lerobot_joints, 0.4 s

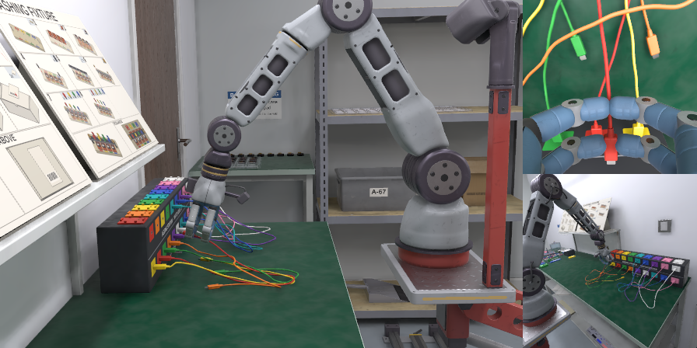R joints -4 24 117 -2 23 -82, 829 31 96, 27 0 -96, 5 100 1, 0, tips 18 -6 131, 18 7 131, -18 12 130, -18 -11 130. Torso joints 403. Base. Camera 656 1373 476, 2 -99 -17, -100 -1 -2
{"j1.pos": -3.7, "j2.pos": 24.1, "j3.pos": 116.8, "j4.pos": -2.3, "j5.pos": 23.4, "j6.pos": -81.6, "grip.pos": 0, "thumb_x.pos": 18.3, "thumb_y.pos": -6.3, "thumb_z.pos": 131.2, "index_x.pos": 18.4, "index_y.pos": 6.6, "index_z.pos": 130.7, "middle_x.pos": -18.4, "middle_y.pos": 12.1, "middle_z.pos": 130.3, "ring_x.pos": -18.4, "ring_y.pos": -11.4, "ring_z.pos": 130.2, "t1.pos": 403.3, "forward.pos": 0.0, "left.pos": 0.0, "turn_left.pos": 0.0}

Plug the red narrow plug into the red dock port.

{"j1.pos": -8.0, "j2.pos": 24.6, "j3.pos": 115.0, "j4.pos": -6.5, "j5.pos": 20.7, "j6.pos": -76.3, "grip.pos": 0, "thumb_x.pos": 18.2, "thumb_y.pos": 2.9, "thumb_z.pos": 124.9, "index_x.pos": 18.4, "index_y.pos": -7.4, "index_z.pos": 121.5, "middle_x.pos": -18.4, "middle_y.pos": -0.9, "middle_z.pos": 123.0, "ring_x.pos": -18.4, "ring_y.pos": 1.6, "ring_z.pos": 123.0, "t1.pos": 403.3, "forward.pos": 0.0, "left.pos": 0.0, "turn_left.pos": 0.0}
